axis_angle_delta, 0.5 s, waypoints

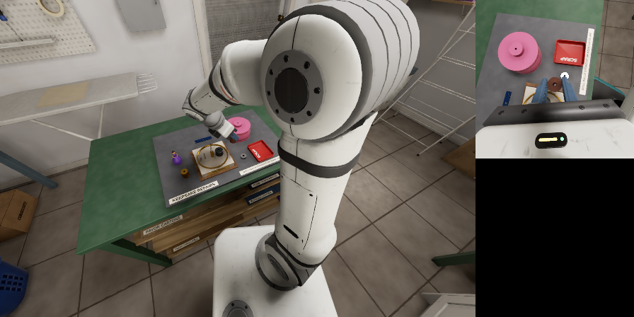R 477 129 156, 32 -45 -84, -81 -58 0, 28. Camera -1 145 603, 62 -5 -78, -7 -100 0

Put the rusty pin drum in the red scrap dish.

position: 1.6 -10.5 -5.4; rotation: 0.08 0.03 1.00 3.4; gripper: 2.2
